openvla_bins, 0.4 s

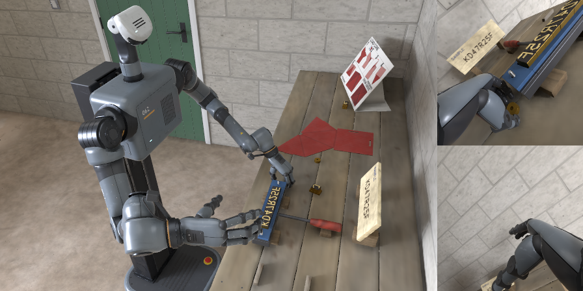R 42 144 794, 69 -34 63, 72 25 -65, 96, tips 17 -13 122, 29 106 123, 6 107 125, -18 107 121. L 265 164 1482, 8 81 58, -78 -32 54, 34, tips 17 -21 123, 26 -73 124, 6 -72 125, -13 -40 67. Base. Camera 1056, -8 -80 -60

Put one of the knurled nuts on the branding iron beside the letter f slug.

128 128 128 128 128 128 255 128 128 128 128 128 128 128 128 128 128 128 128 128 128 128 128 128 128 16 128 127 128 127 131 128 128 130 129 128 128 128 128 128 128
